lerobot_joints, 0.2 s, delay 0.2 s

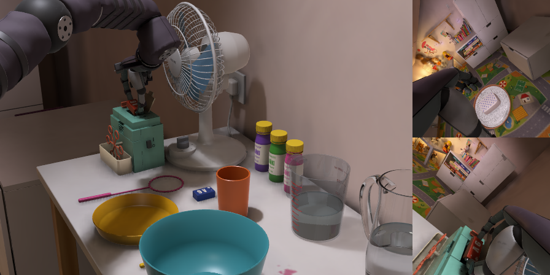R joints 44 52 -12 38 47 49 -81, 611 -743 879, 24 -6 -97, 97 7 23, 27, tips 15 10 140, 16 65 140, 7 38 65, -9 36 58, -23 35 52. L joints -82 51 -62 95 12 34 24, 593 -53 1063, 0 0 -100, -100 0 0, 114, tips 15 24 137, 21 -109 141, 4 -109 141, -13 -110 136, -28 -111 118. Torso joints 500. Camera -800 -230 1421, 82 -41 -40, -46 -89 -2
{"right_j1.pos": 44.5, "right_j2.pos": 51.7, "right_j3.pos": -11.7, "right_j4.pos": 38.4, "right_j5.pos": 47.2, "right_j6.pos": 49.3, "right_j7.pos": -81.0, "right_grip.pos": 24, "right_thumb_x.pos": 15.2, "right_thumb_y.pos": 9.7, "right_thumb_z.pos": 139.6, "right_index_x.pos": 15.6, "right_index_y.pos": 65.3, "right_index_z.pos": 140.4, "right_middle_x.pos": 6.6, "right_middle_y.pos": 37.9, "right_middle_z.pos": 65.4, "right_ring_x.pos": -9.0, "right_ring_y.pos": 36.0, "right_ring_z.pos": 57.6, "right_little_x.pos": -22.9, "right_little_y.pos": 35.2, "right_little_z.pos": 52.3, "left_j1.pos": -81.9, "left_j2.pos": 50.6, "left_j3.pos": -62.4, "left_j4.pos": 95.1, "left_j5.pos": 11.9, "left_j6.pos": 34.1, "left_j7.pos": 24.5, "left_grip.pos": 100, "left_thumb_x.pos": 15.0, "left_thumb_y.pos": 24.4, "left_thumb_z.pos": 137.4, "left_index_x.pos": 21.1, "left_index_y.pos": -109.2, "left_index_z.pos": 140.6, "left_middle_x.pos": 4.0, "left_middle_y.pos": -109.3, "left_middle_z.pos": 140.5, "left_ring_x.pos": -12.6, "left_ring_y.pos": -110.0, "left_ring_z.pos": 135.9, "left_little_x.pos": -28.1, "left_little_y.pos": -111.1, "left_little_z.pos": 118.1, "t1.pos": 499.5}

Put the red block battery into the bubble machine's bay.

{"right_j1.pos": 44.8, "right_j2.pos": 52.3, "right_j3.pos": -11.4, "right_j4.pos": 38.1, "right_j5.pos": 47.3, "right_j6.pos": 49.0, "right_j7.pos": -81.4, "right_grip.pos": 10, "right_thumb_x.pos": 15.9, "right_thumb_y.pos": 18.8, "right_thumb_z.pos": 138.7, "right_index_x.pos": 16.4, "right_index_y.pos": 54.9, "right_index_z.pos": 137.6, "right_middle_x.pos": 6.6, "right_middle_y.pos": 38.0, "right_middle_z.pos": 65.3, "right_ring_x.pos": -9.0, "right_ring_y.pos": 35.2, "right_ring_z.pos": 58.1, "right_little_x.pos": -23.1, "right_little_y.pos": 34.4, "right_little_z.pos": 53.0, "left_j1.pos": -81.8, "left_j2.pos": 50.7, "left_j3.pos": -62.4, "left_j4.pos": 95.0, "left_j5.pos": 11.9, "left_j6.pos": 34.1, "left_j7.pos": 24.5, "left_grip.pos": 100, "left_thumb_x.pos": 15.0, "left_thumb_y.pos": 24.4, "left_thumb_z.pos": 137.4, "left_index_x.pos": 21.1, "left_index_y.pos": -109.2, "left_index_z.pos": 140.6, "left_middle_x.pos": 4.0, "left_middle_y.pos": -109.3, "left_middle_z.pos": 140.5, "left_ring_x.pos": -12.6, "left_ring_y.pos": -110.0, "left_ring_z.pos": 135.9, "left_little_x.pos": -28.1, "left_little_y.pos": -111.1, "left_little_z.pos": 118.1, "t1.pos": 499.5}
